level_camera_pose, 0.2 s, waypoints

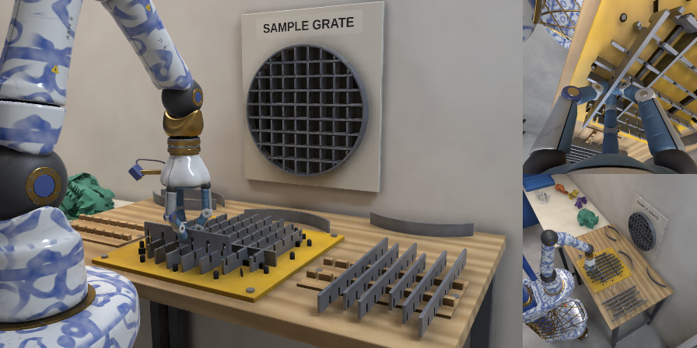R -145 280 931, -1 100 -2, 52 2 86, 0, tips 0 -10 146, 5 5 145, -5 5 146. Base. Camera 354, 0 18 98, 100 2 0
R464570483499600498552502586000t500500500i500500500m500500500 B500500500

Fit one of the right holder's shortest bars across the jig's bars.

R464571483500600498552502586036t500529480i470480470m530479468
